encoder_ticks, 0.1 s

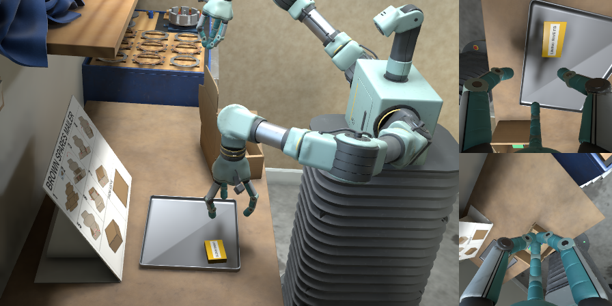R joints 128 36 -99 80 -111 118 -8, 553 -229 1160, 26 6 -96, -95 -19 -26, 0, tips 0 -6 146, 7 5 147, -7 5 147. L joints 118 51 -115 97 -105 103 47, 499 324 949, -1 -1 -100, 78 62 -1, 81, tips 0 49 147, 42 -24 147, -42 -24 147. Torso joints 272. Base. Camera 618 1448 1787, -8 -85 -52, -100 5 8
3505,2462,927,2954,791,3396,1961,0,0,-6,146,7,5,147,-7,5,147,3387,2632,737,3147,851,3216,2587,81,0,49,147,42,-24,147,-42,-24,147,272,0,0,2048

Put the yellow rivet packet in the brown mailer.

3505,2462,927,2954,791,3396,1961,0,0,-4,145,3,4,145,-3,2,145,3344,2645,716,3041,842,3183,2478,81,0,49,147,43,-24,147,-41,-24,147,272,0,0,2048
